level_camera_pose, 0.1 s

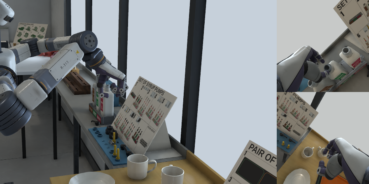R -76 346 1234, 0 100 1, 93 0 37, 12, tips 17 28 106, 17 66 108, 6 43 74, -10 40 66, -22 39 59. L -173 439 1973, -4 100 0, -98 -4 -19, 14, tips 15 -26 124, 15 -68 125, 6 -43 74, -10 -40 65, -21 -40 59. Base. Camera 659, 1 25 97, 100 -4 0
R481586559500600501593500537012t500500500i500500500m500500500r500500500l500500500 L457610743496600500402496481014t500500500i500500500m500500500r500500500l500500500 B500500500

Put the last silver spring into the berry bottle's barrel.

Rt500499500i500500499 L458606738495600503402496480015t500501500i499500500l500501501
